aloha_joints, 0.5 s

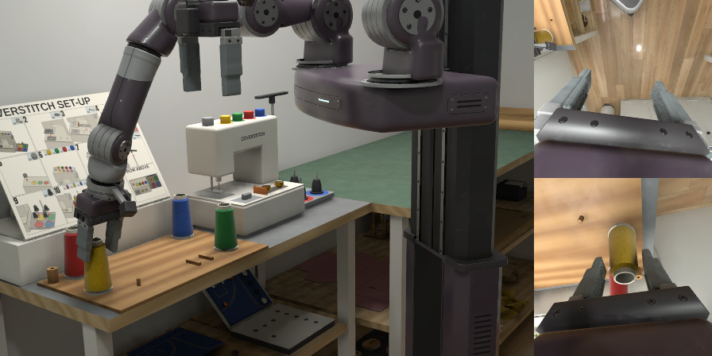R joints -14 86 -9 77 -39 24 102, 555 -126 96, 16 -22 -96, 80 60 0, 58. L joints -1 9 6 121 0 44 25, 374 182 432, 0 0 -100, -40 92 0, 94. Torso joints 945. Base. Camera 582 1254 537, -26 -94 -23, -96 27 -3
[-0.023, 0.156, 0.112, 2.112, -0.001, 0.761, 0.432, 1.00, -0.241, 1.504, -0.160, 1.347, -0.674, 0.422, 1.785, 0.61, 0.945, 0.000, 0.000, 0.000]

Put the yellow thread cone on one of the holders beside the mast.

[-0.023, 0.156, 0.112, 2.112, -0.001, 0.761, 0.432, 1.00, -0.240, 1.505, -0.161, 1.345, -0.666, 0.427, 1.775, 0.38, 0.945, 0.000, 0.000, 0.000]
